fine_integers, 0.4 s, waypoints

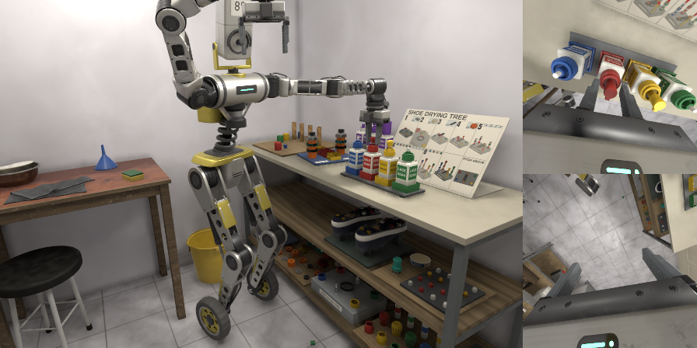R 406 -225 1291, 0 0 -100, 57 82 1, 110. L 527 276 950, 0 0 -100, 95 -31 0, 36. Base. Camera 1061 -988 1231, -64 71 -30, 75 66 -4
40627,-22453,129052,9458,29943,79,11000,52697,27565,94973,25412,18424,-23,3644,0,0,0

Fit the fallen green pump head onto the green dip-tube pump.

40676,-22505,129044,9429,29960,73,11000,52699,27575,98369,25405,18418,-42,3644,0,2,1
